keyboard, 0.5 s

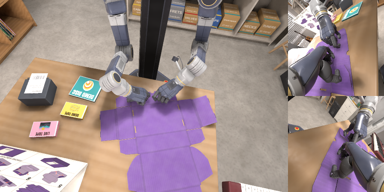R 8 717 390, 1 100 -2, 99 -1 16, 25, tips 16 19 106, 16 74 107, 6 43 74, -10 40 66, -21 40 59. L 128 706 401, -11 99 -7, 86 13 49, 26, tips 15 -18 106, 16 -76 108, 6 -44 74, -10 -40 66, -21 -39 60. Base. Camera 1475, 5 86 50, 100 -5 0

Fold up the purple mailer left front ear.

R> z10 index 0 1 1 L> d5 r7 w1 l1 thumb 4 -1 0
